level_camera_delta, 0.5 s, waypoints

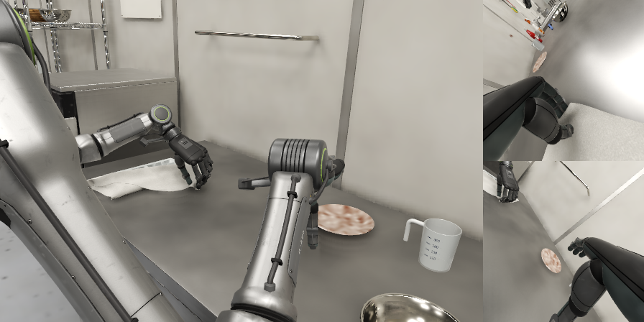R 159 349 681, 31 91 29, 19 -36 91, 114, tips 18 -34 136, 25 145 134, 5 144 136, -15 145 131, -34 139 110. L -148 511 1178, 17 97 18, -80 3 60, 26, tips 17 -30 149, 24 -78 149, 5 -70 149, -15 -70 145, -33 -80 130. Camera 530, 1 34 94, 100 -2 0

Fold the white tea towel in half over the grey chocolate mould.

R500500500t500500500i500500500r500500500l499502497 L499505500500500500478t502487500i500510500m500510500r500510500l500512500
